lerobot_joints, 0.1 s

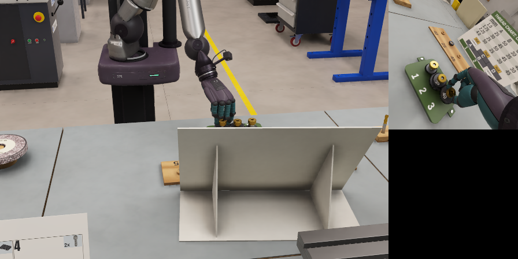R joints -69 33 -33 123 -44 -12 62, 404 293 62, 0 0 -100, 85 52 0, 1, tips 2 35 124, 28 57 126, 7 45 69, -10 42 62, -21 41 55. Torso joints 715. Base. Camera 1657 86 699, -88 8 -47, 9 100 0
{"j1.pos": -69.0, "j2.pos": 33.2, "j3.pos": -32.6, "j4.pos": 122.6, "j5.pos": -44.4, "j6.pos": -11.7, "j7.pos": 61.7, "grip.pos": 1, "thumb_x.pos": 2.0, "thumb_y.pos": 34.8, "thumb_z.pos": 124.3, "index_x.pos": 27.9, "index_y.pos": 56.9, "index_z.pos": 125.6, "middle_x.pos": 7.0, "middle_y.pos": 44.8, "middle_z.pos": 69.4, "ring_x.pos": -9.9, "ring_y.pos": 42.0, "ring_z.pos": 62.0, "little_x.pos": -21.1, "little_y.pos": 40.6, "little_z.pos": 55.5, "t1.pos": 715.3, "forward.pos": 0.0, "left.pos": 0.0, "turn_left.pos": 0.0}

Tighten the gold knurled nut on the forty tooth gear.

{"j1.pos": -69.0, "j2.pos": 33.2, "j3.pos": -32.6, "j4.pos": 122.6, "j5.pos": -44.4, "j6.pos": -11.7, "j7.pos": 61.8, "grip.pos": 0, "thumb_x.pos": 14.8, "thumb_y.pos": 42.6, "thumb_z.pos": 123.3, "index_x.pos": 22.8, "index_y.pos": 46.0, "index_z.pos": 121.3, "middle_x.pos": 7.0, "middle_y.pos": 44.7, "middle_z.pos": 68.6, "ring_x.pos": -10.1, "ring_y.pos": 41.9, "ring_z.pos": 61.3, "little_x.pos": -20.7, "little_y.pos": 40.6, "little_z.pos": 55.5, "t1.pos": 715.3, "forward.pos": 0.0, "left.pos": 0.0, "turn_left.pos": 0.0}
